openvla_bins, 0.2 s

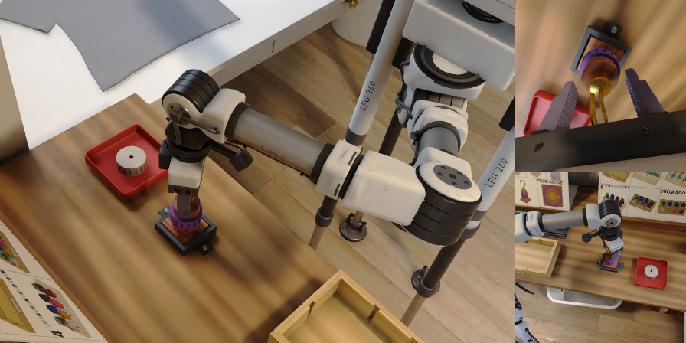R -116 39 1032, -12 63 77, -9 76 -64, 58. Base. Camera 1784, 12 -62 -77

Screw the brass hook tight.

128 128 128 138 73 62 135 128 128 128
